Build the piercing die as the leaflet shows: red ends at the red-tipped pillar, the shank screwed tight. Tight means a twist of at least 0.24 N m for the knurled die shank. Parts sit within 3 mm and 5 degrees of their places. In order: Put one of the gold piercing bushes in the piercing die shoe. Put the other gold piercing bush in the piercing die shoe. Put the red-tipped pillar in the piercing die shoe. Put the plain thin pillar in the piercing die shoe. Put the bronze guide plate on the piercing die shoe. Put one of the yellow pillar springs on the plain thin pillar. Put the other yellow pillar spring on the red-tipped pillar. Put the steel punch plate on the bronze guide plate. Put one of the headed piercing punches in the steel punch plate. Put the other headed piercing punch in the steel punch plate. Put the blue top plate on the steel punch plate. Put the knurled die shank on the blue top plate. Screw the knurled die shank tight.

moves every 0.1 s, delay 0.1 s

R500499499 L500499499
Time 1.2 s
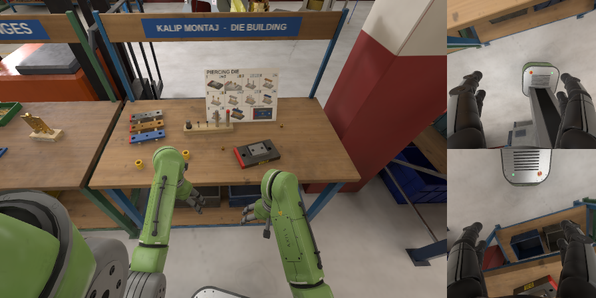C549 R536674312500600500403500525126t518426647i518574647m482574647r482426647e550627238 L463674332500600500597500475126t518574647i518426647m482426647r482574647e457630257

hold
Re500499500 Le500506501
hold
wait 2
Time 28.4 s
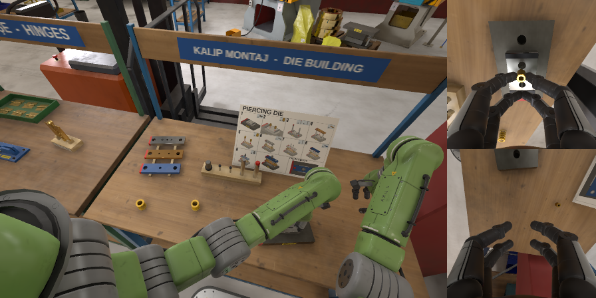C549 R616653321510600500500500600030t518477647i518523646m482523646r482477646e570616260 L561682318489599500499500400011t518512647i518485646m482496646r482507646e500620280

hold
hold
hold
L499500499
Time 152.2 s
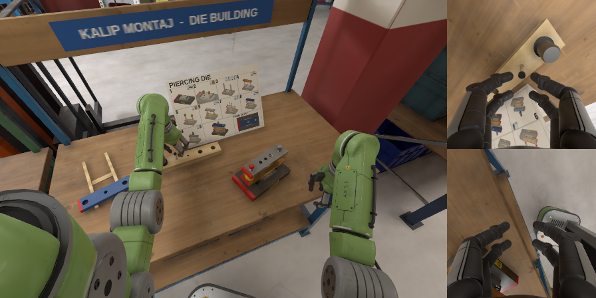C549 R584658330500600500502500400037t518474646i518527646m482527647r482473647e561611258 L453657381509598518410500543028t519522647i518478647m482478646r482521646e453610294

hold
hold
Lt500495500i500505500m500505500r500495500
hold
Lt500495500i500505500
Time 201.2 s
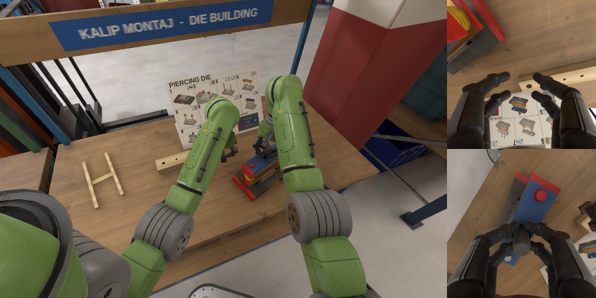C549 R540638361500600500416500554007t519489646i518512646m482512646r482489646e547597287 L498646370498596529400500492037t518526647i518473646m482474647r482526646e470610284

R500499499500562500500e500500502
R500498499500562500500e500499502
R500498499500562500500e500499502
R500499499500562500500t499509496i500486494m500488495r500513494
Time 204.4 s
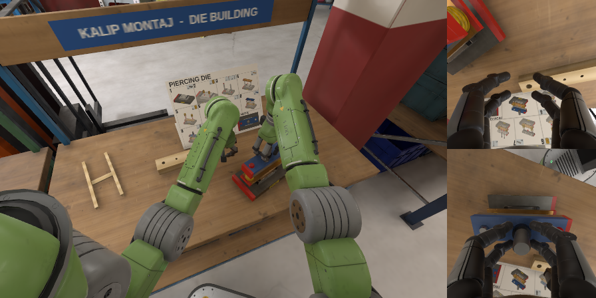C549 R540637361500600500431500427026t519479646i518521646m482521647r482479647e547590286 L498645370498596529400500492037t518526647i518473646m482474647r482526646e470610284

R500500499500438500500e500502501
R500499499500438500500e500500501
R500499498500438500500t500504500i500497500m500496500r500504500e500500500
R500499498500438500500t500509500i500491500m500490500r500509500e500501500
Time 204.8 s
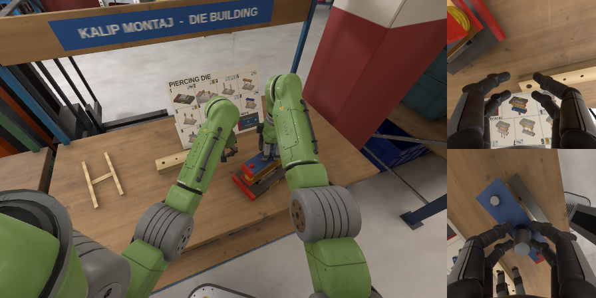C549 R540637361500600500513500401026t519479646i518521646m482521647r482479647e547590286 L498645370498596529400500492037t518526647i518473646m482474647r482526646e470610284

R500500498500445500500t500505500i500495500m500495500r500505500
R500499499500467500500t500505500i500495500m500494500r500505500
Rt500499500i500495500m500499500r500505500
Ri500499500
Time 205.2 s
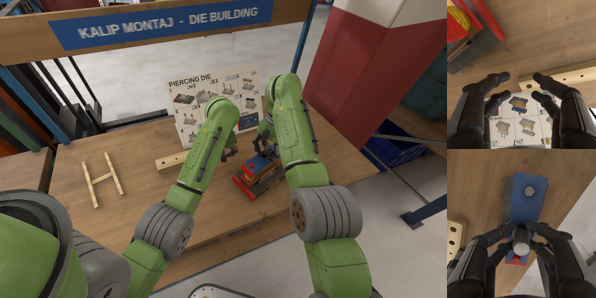C549 R540637361500600500576500435015t519485647i518516647m482515647r482485647e547589286 L498645370498596529400500492037t518526647i518473646m482474647r482526646e470610284

Rt500502499i500497499m500496499r500502499
Rt500508498i500490496m500489496r500509496
Rt500511496i500485494m500484493r500514493
hold
R500499499500507500500i500486494r500514494
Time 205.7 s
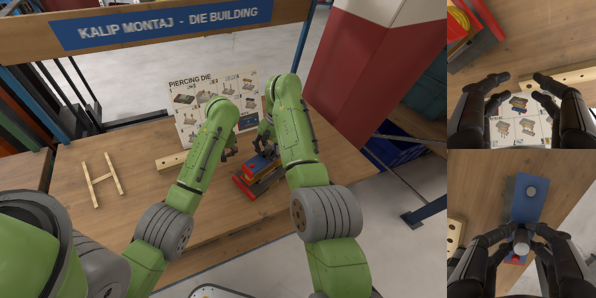C549 R540637361500600500576500435010t519487646i518514646m482513647r482487646e547589286 L498645370498596529400500492037t518526647i518473646m482474647r482526646e470610284

R500499499500529500500m500486494
R500499499501550500500t499508496
R500499499501561500500t499509496i500485493m500484493r500515493
R500499499500562500500t499510495i500483492m500483492r500516492
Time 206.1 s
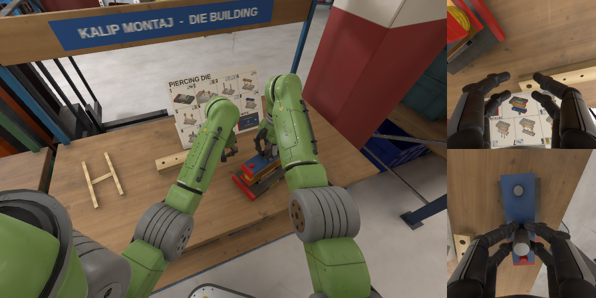C549 R540637361500600500547500412008t519489645i518513646m482512646r482488646e547592286 L498645370498596529400500492037t518526647i518473646m482474647r482526646e470610284

R500499499500562500500t499511495m500481491r500518491
R500499499500562500500i500483492r500518492e500505504
R500498499500562500500r500517492e501499502
R501498499500562500500e501498502
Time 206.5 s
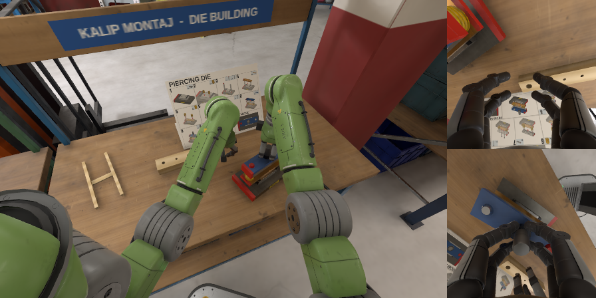C549 R540637361500600500461500408007t519489645i518512646m482511646r482489645e546597287 L498645370498596529400500492037t518526647i518473646m482474647r482526646e470610284

R500499499500562500500e500500502
R500499499500563500500e500500502
R500498499500562500500e500499502
R500498499500562500500e500499501
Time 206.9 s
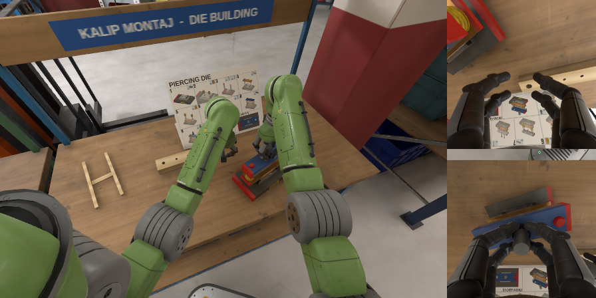C549 R540638361500600500404500473007t520489645i518512646m482511646r482488646e546596287 L498645370498596529400500492037t518526647i518473646m482474647r482526646e470610284

R500499499500562500500e500499501
R500499498500562500500e501500501
R500498498500562500500e500500500
R500499499500563500500e500500500
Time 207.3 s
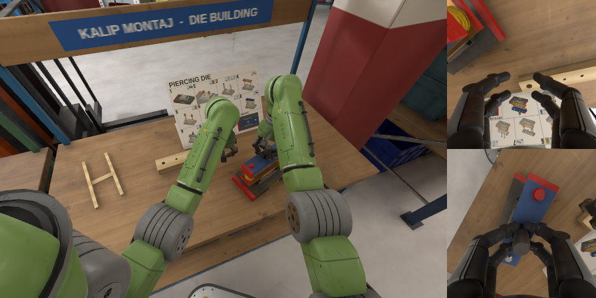C549 R540638361500600500418500558007t520489645i518512646m482511646r482488646e546596287 L498645370498596529400500492037t518526647i518473646m482474647r482526646e470610284

R500499498500562500500e500500500
R500498498500562500500e500500501
R500498499500562500500
R500498499501562500500m500483492e500507502
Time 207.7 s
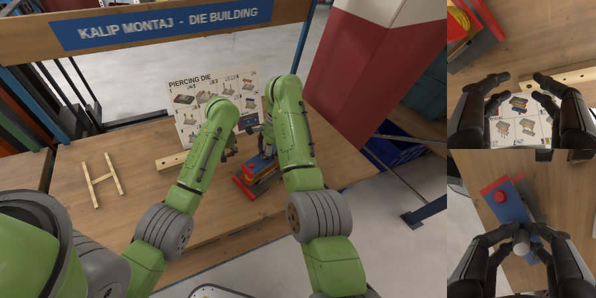C549 R540638361500600499494501600007t520489645i518512646m482511646r482488646e546596287 L498645370498596529400500492037t518526647i518473646m482474647r482526646e470610284

R500498498501562500500t499504498i500491496m500491496r500510496
R500499499500555500500t499496500i500501499m500502499r500499499
R500499499500533500500t499492502i500507501m500508501r500493501
Rt499492502i500508501m500509501r500492501
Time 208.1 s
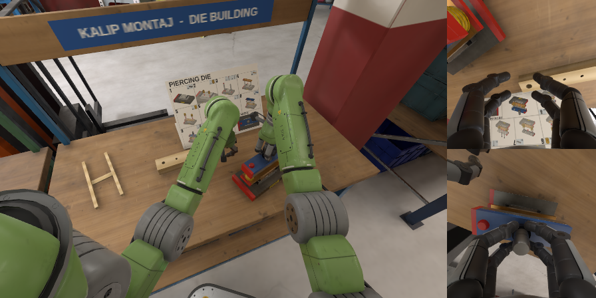C549 R540637361500600500571500570008t519488645i518512646m482511646r482487646e547600288 L498645370498596529400500492037t518526647i518473646m482474647r482526646e470610284

R499499498t499493501i500508501m500509501r500493501
R499500499500500500500t500497501i500504501m500504501
Rt500499500i500501500m500501500r500499500
Rt500501500m500499500
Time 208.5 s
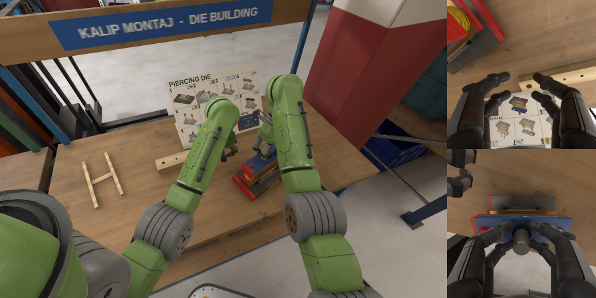C549 R540637361500600500578500562025t518479647i518520646m482521647r482480647e546600288 L498645370498596529400500492037t518526647i518473646m482474647r482526646e470610284

R501499498t500499500i500501500m500501500r500499500
Rt500499500
R500499498500493500500
R500499499500470500500
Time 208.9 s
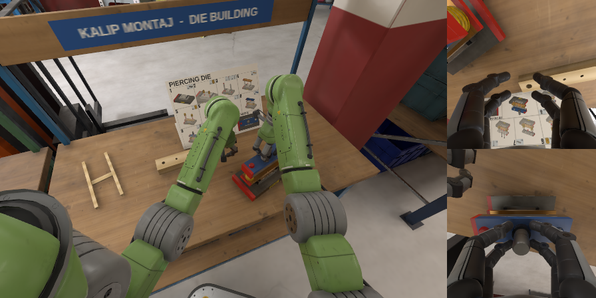C549 R540637361500600500578500563026t518479647i518521647m482521647r482479647e546600288 L498645370498596529400500492037t518526647i518473646m482474647r482526646e470610284

R500499499500449500500
R501500499500440500500
R500500498500438500500
R500499498500438500500e500485497 Le501501501
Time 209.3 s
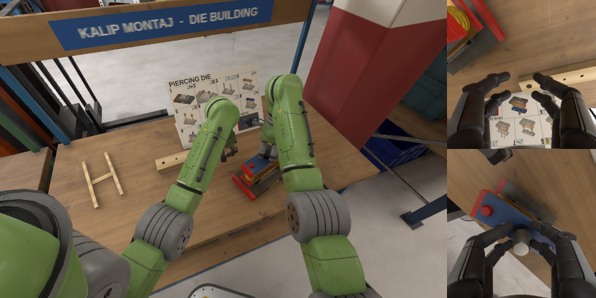C549 R540637361500600500518500598027t518479647i518521647m482521647r482478647e547598288 L498645370498596529400500492037t518526647i518473646m482474647r482526646e470610284

R500498499500438500500
R500499499500438500500
R500500498500438500500
R500499499500438500500
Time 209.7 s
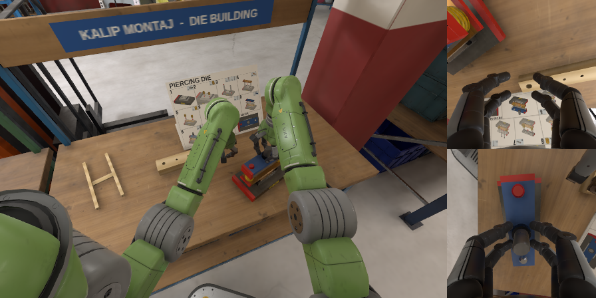C549 R540639361500600500434500576027t518479647i518521647m482521647r482478647e547593286 L498646370498596529400500492037t518526647i518473646m482474647r482526646e470611284

R500499499500438500500e500497500
R500499499500438500500e500504502 Le500497501
R501499499500439500500
R500498499500438500500e501499500
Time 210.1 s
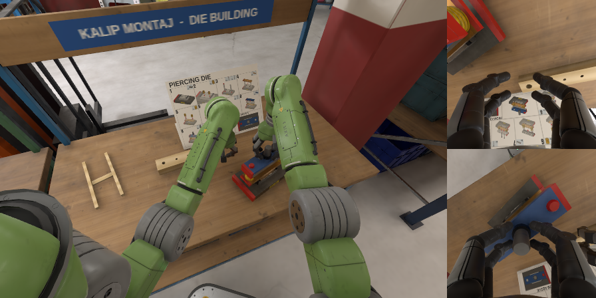C549 R540638361500600500400500496027t518479647i518521647m482521647r482478647e547591286 L498646370498596529400500492037t518526647i518473646m482474647r482526646e470611284

R500500498500438500500e500501501
R500499498500438500500e500501501
R500499499500438500500e500499502
R500500499500438500500e500500501
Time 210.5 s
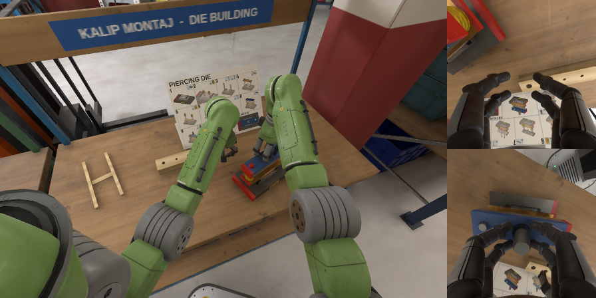C549 R540637361500600500440500420027t518479647i518521647m482521647r482478647e547591286 L498645370498596529400500492037t518526647i518473646m482474647r482526646e470610284

R500500498500438500500e500501502
R500499498500438500500e500500502
R500499499500438500500t500505500i500496500m500496500r500504500e500500502
R500499499500438500500t500506500i500490500m500490500r500510500e500500502
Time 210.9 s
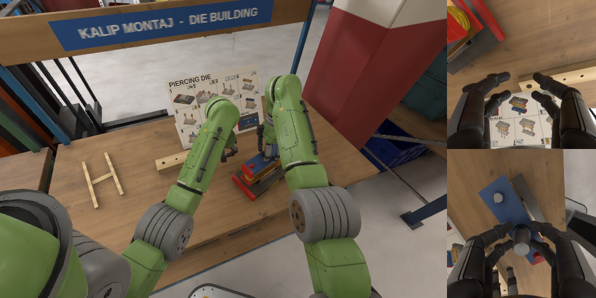C549 R540638361500600500524500403027t518479647i518521647m482521647r482478647e547591286 L498645370498596529400500492037t518526647i518473646m482474647r482526646e470610284

R500499498500445500500t500506500i500495500m500495500r500505500e501500501
R500499498500467501500t500506500i500495500m500494500r500506500
R500499499t500506500i500499500m500500499r500506500
Rt500501500
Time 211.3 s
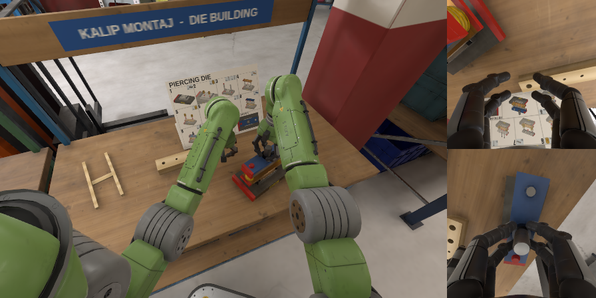C549 R540638361500600500577500436014t519486647i518516647m482515647r482485647e547591286 L498645370498596529400500492037t518526647i518473646m482474647r482526646e470610284

Rt500504498i500493498m500493498r500505498
Rt500509496i500485494m500485495r500511494
Rt500511495i500483493m500483494r500513493
Rm500485494
R500499499501507500500i500486494
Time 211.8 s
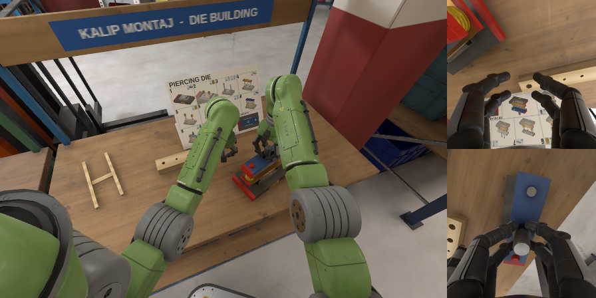C549 R540638361500600499576500436010t519488647i518514647m482513646r482488646e547591286 L498645370498596529400500492037t518526647i518473646m482474647r482526646e470610284

R500499499500530499500m500487495
R501499499500551499500t499510496i500484493m500486494r500512495
R501499499500560500500t499512495i500482492m500484493r500514494
R501499499501562500500t499513494i500480491m500482492r500516493
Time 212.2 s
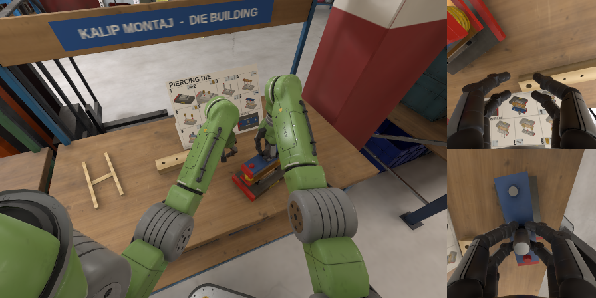C549 R540638361500600500537500407010t519488646i518514646m482512646r482489645e547593286 L498645370498596529400500492037t518526647i518473646m482474647r482526646e470610284

R501499499500562500500
R500499499500562500500t499513494e500504504
R500499499500562500500e500499503
R500499499500563499500e500498502
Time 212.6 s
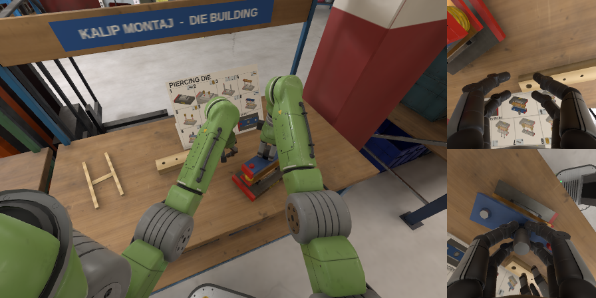C549 R540638361500600500451500413009t519488646i518513646m482511646r482490645e547598287 L498646370498596529400500492037t518526647i518473646m482474647r482526646e470610284

R501500499500563500500e500499502
R501500498500562500500e500500503
R500499498500562500500e500501503
R500499498499562500500e500500503
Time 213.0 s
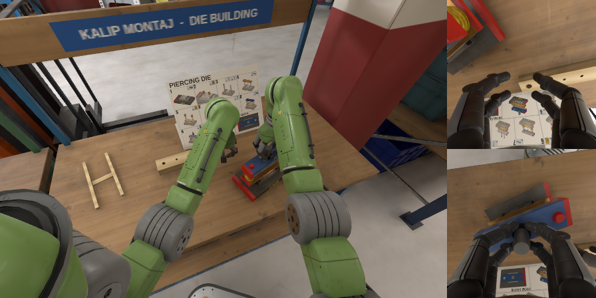C549 R540638361500600500401500484009t519488646i518513646m482510646r482490645e547598287 L498646370498596529400500492037t518526647i518473646m482474647r482526646e470610284

R500499498500562500500e500498503
R500500498500562500500r500516492e500498502
R500500498500562500500e500499502
R500499498500562501500e501500503
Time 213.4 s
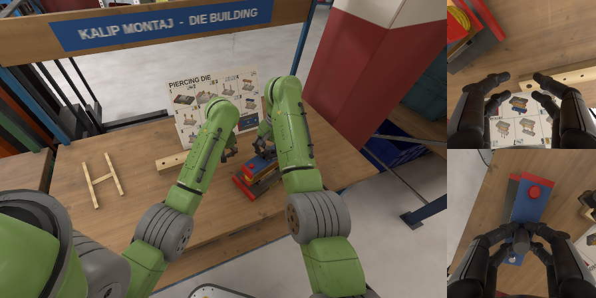C549 R540638361500600500425500566008t520489646i518513646m482510646r482490645e546598287 L498646370498596529400500492037t518526647i518473646m482474647r482526646e470610284

R500499498500563501500e501501502
R500500499500563500500e500500502
R499500499500562500500
R499499499500562500500i500482492r500516493
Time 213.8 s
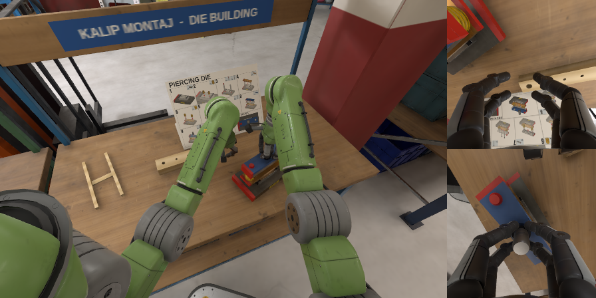C549 R540638361500600500505500600008t520489646i518513646m482510646r482490645e546597287 L498645370498596529400500492037t518526647i518473646m482474647r482526646e470610284

R500499499500562500500t499506497i500489495m500492496r500508496
R499499499501555500500t499497500i500500499m500503500r500497500e500508503
R499499499501533500500t499492501i500506500m500509501r500491501
Rt499492500i500507500m500511501r500491501
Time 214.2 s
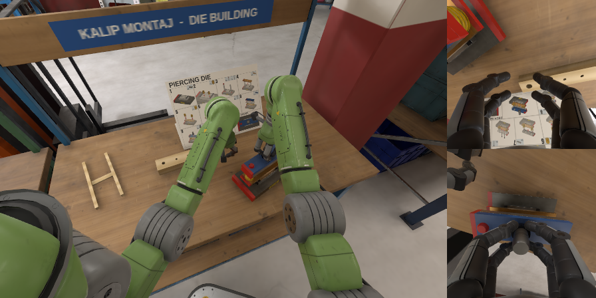C549 R540638361500600500576500565011t520487646i518513646m482511645r482488645e546601289 L498646370498596529400500492037t518526647i518473646m482474647r482526646e470610284

R500500499t499493501i500507501m500510502r500490502
Rt499498500i500504501m500505501r500495501
Rt500498500i500503500m500503500r500497500
Rt500499500m500501500r500499500
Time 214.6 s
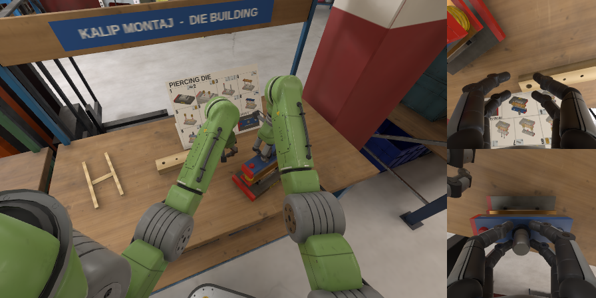C549 R540638361500600500578500562025t518480647i518521647m482521647r482479647e546601289 L498646370498596529400500492037t518526647i518473646m482474647r482526646e470610284

R500499498500493500500
R500499498500471500500
R500499499500450500500
R500500499500441500500
R500500499500439500500
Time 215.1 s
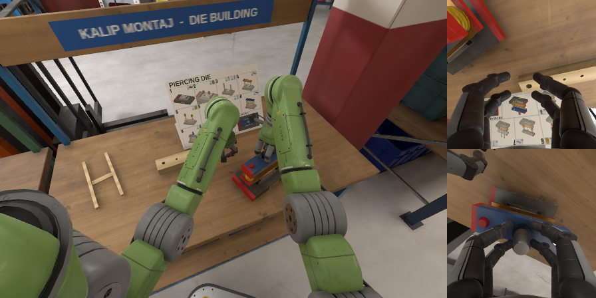C549 R540638361500600500550500587027t519479647i518522646m482522647r482478647e546600288 L498645370498596529400500492037t518526647i518473646m482474647r482526646e470610284

R500499498500439500500
R500499498500439500500
R500499499500439500500
R500500499500439500500
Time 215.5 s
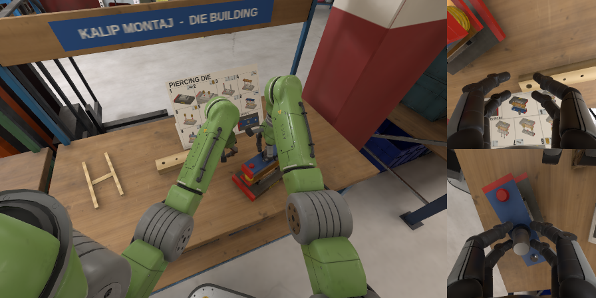C549 R540638361500600500465500594027t519479647i518522646m482522647r482478647e546596287 L498645370498596529400500492037t518526647i518473646m482474647r482526646e470610284

R501499499500439500500
R501499498500439500500
R500499499500439500500e500493501
R500500499500439500500e500498502
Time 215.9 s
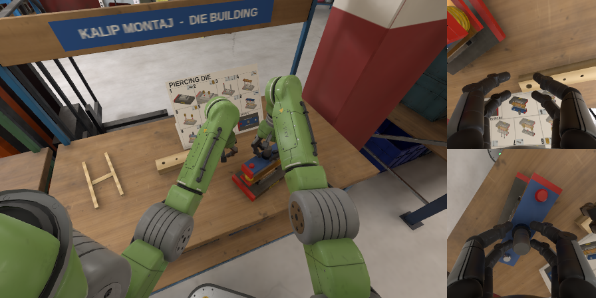C549 R540638361500600500406500533027t519479647i518522646m482522647r482478647e547592285 L498646370498596529400500492037t518526647i518473646m482474647r482526646e470610284

R500500499500439500500e500501502
R500499498500439500500e500501502
R500499498500439500500
R500499499500439500500e500500502 Le501499501
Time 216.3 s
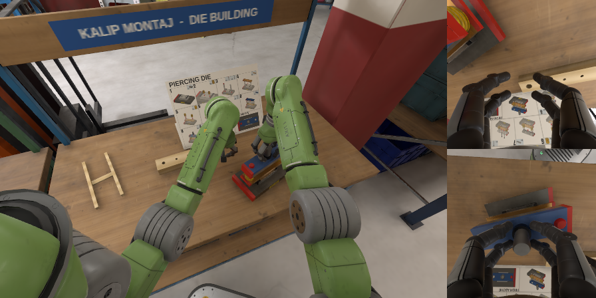C549 R540638361500600500414500448027t519479647i518522646m482522647r482478647e547591286 L498645370498596529400500492037t518526647i518473646m482474647r482526646e470610284

R500499499500439500500e500502501
R500499499500438500500e500502501
R500499499500438500500e500498500
R500500498500439500500e500500500
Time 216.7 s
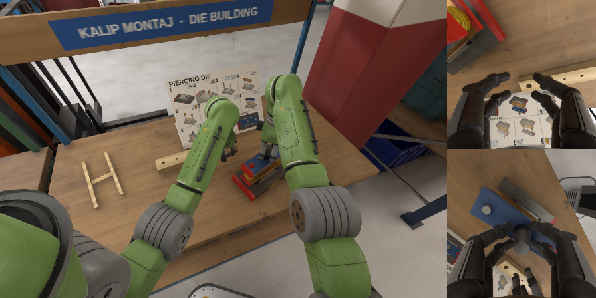C549 R540637361500600500486500401027t519479647i518522646m482522647r482478647e547590286 L498645370498596529400500492037t518526647i518473646m482474647r482526646e470609284

R500499498501439500500e500502500
R500499499501439500500e500502500
R500499499500438500500e500499501
R500500499500439500500t500504500i500497500m500495500r500504500e500499501
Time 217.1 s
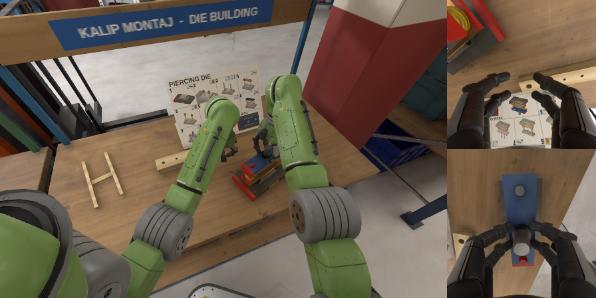C549 R540637361500600500567500426027t519479647i518522646m482522647r482478647e547591285 L498645370498596529400500492037t518526647i518473646m482474647r482526646e470609284

R500500498500439500500t500510500i500491500m500490500r500510500e500500501
R501500498500446500500t500505500i500496500m500494500r500505500e501500501
R501499499500468500500t500506500i500495500m500494500r500506500
R500499499500489500500t500501500i500495500m500499500r500501500
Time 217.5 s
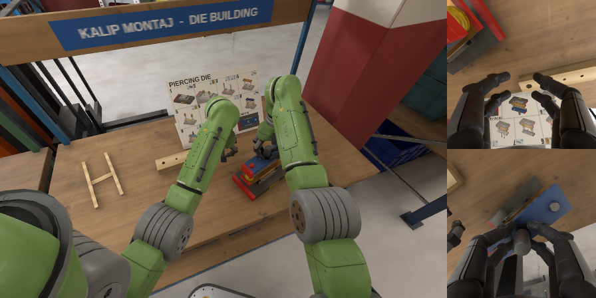C549 R540638361500600500600500501015t519486647i518516647m482516647r482484647e547591285 L498645370498596529400500492037t518526647i518473646m482474647r482526646e470609284

R500499499
Rt500502499i500499500m500497499r500503499
Rt500507497i500492497m500489496r500511496
Rt500512495i500486493m500482492r500518492
Rt500515494i500481491m500478490r500521491
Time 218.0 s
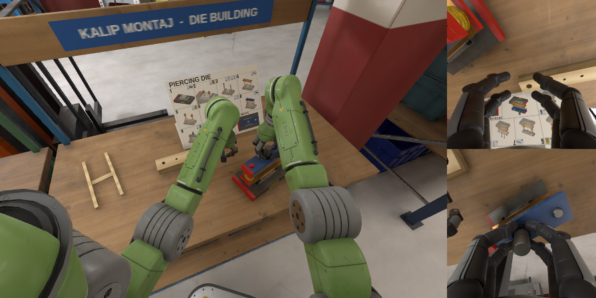C549 R540638361500600500599500511011t519487647i518514647m482514647r482486647e547590286 L498645370498596529400500492037t518526647i518473646m482474647r482526646e470609284

hold
Rt499512495
hold
hold
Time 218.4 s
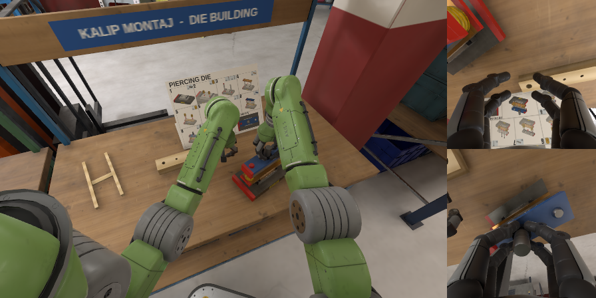C549 R540638361500600500599500511006t520490646i518512646m482512646r482488646e547591285 L498645370498596529400500492037t518526647i518473646m482474647r482526646e470609284

R500498499500525500500
R500499499500550500500
R500499499500561500500
R500498499500562500500
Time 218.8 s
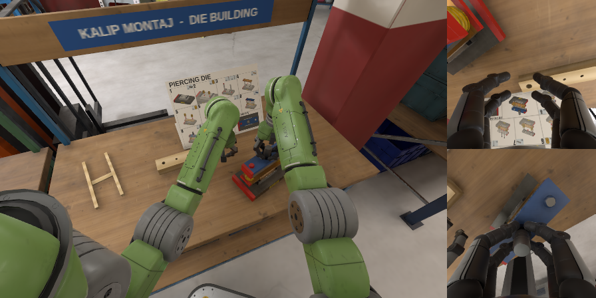C549 R540638361500600500594500467006t519490646i518512646m482512646r482488646e547593286 L498645370498596529400500492037t518526647i518473646m482474647r482526646e470609284

R500499499500562500500
R500499499500562500500e500507502
R500498499500562499500
R500499499500562499500e499501502
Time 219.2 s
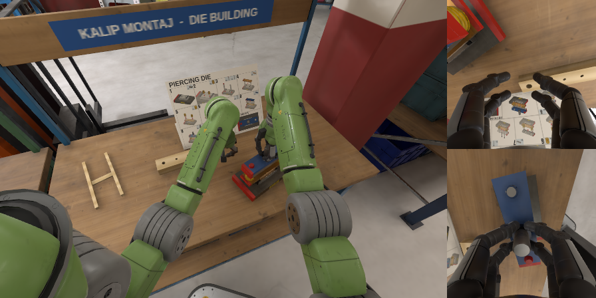C549 R540639361499600500533500406006t519490646i518512646m482512646r482488646e547597287 L498645370498596529400500492037t518526647i518473646m482474647r482526646e470609284

R500499499500562500500e500499501
R500498498500562500500e500499502
R500498499500562500500e500500502
R500499499500562500500e500500502
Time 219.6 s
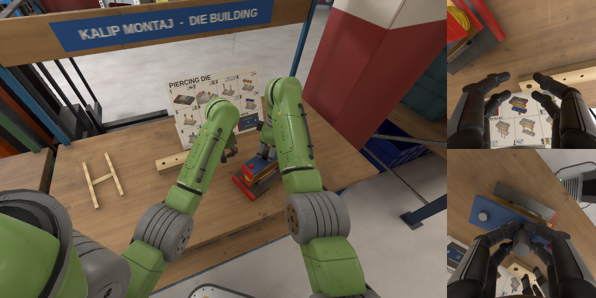C549 R540639361500600500448500415006t519490646i518512646m482512646r482488646e546598287 L498646370497596529400500492037t518526647i518473646m482474647r482526646e470609284

R500498499500563500500e500499502
R500498499500563500500e500498502
R500499499500562500500e500498502
R500499499500562500500e500500502
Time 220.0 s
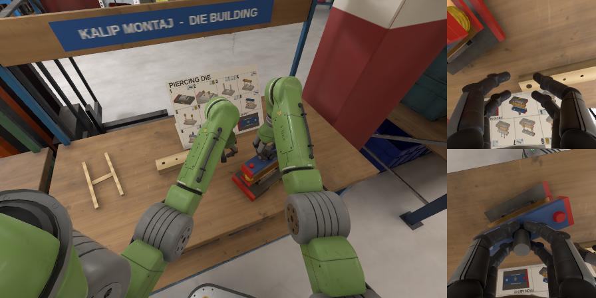C549 R540639361500600500401500488006t519490646i518512646m482512646r482488646e546598287 L498646370498596529400500492037t518526647i518473646m482474647r482526646e470610284

R500498499500562500500e500500502
R500498499500562500500e500499502
R500498499500562500500e500499502
R500498499500562500500e500499502
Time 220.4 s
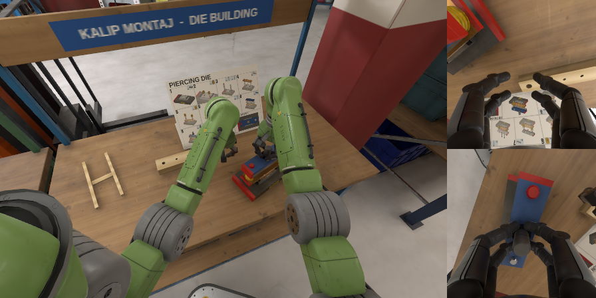C549 R540639361500600500428500569006t519490646i518512646m482512646r482488646e547598287 L498646370498596529400500492037t518526647i518473646m482474647r482526646e470609284

R500498499500563500500e500499502
R500498499501563500500e500499502
R500498499501562500500e500500501
R500498499500558500500
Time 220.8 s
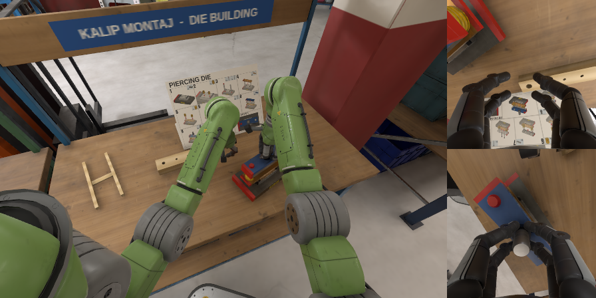C549 R540639361500600500509500600006t519490646i518512646m482512646r482488646e546598287 L498646370498596529400500492037t518526647i518473646m482474647r482526646e470609284

R500498499500538500500
Ri501483492m501481491r501518492
R500498499501502500500i501484492m501481490r501518491
Ri501484492m501480490r501518491
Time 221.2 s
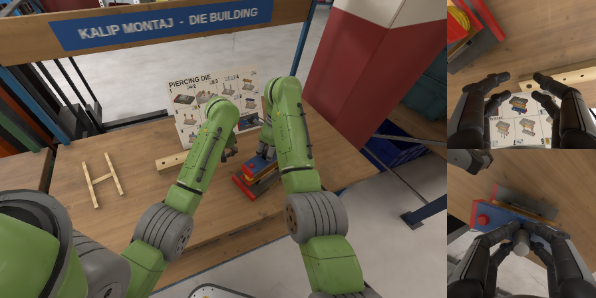C549 R540639361500600499551500586006t519490646i518512646m482512646r482488646e546599288 L498645370498596529400500492037t518526647i518473646m482474647r482526646e470609284

Ri501484492m501480490r501518491
R500498499500503500500i501484492m501481491r501518492
R500498499500517500500t498512494i501484492m501481491r501518492
R500498499500529500500i501484492m501481491r501518492
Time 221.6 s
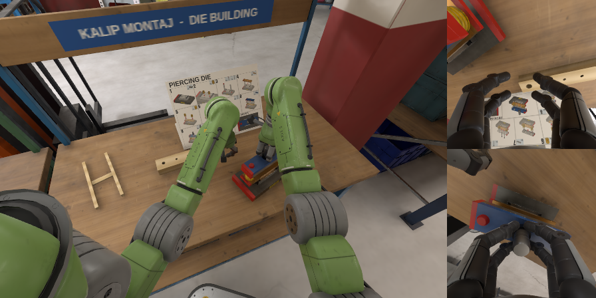C549 R540639361500600500554500584006t519490646i518512645m482512646r482488646e546600288 L498645370498596529400500492037t518526647i518473646m482474647r482526646e470609284

R500498499500523500500i501484493m501481491r501518492
R500498499500510500500i501484493m501481491r501517492
Ri501485493m501481491r501517492
Ri501485493m501481491r502517492
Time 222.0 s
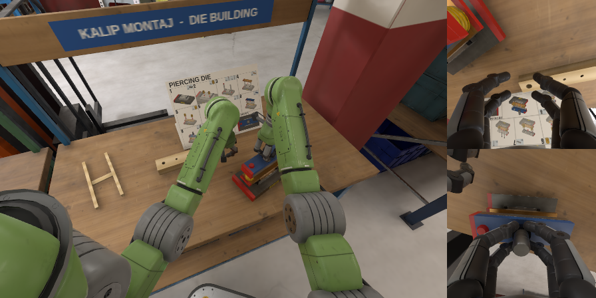C549 R540639361500600499574501568006t519489646i518511645m482512646r482488646e546601289 L498645370498596529400500492037t518526647i518473646m482474647r482526646e470609284

R500498498501501500500i502485493m501481491r502517492
Ri502485493m502481491r502517492
Ri502485493m502481491r502517492
Ri502485493m502481491r502517492
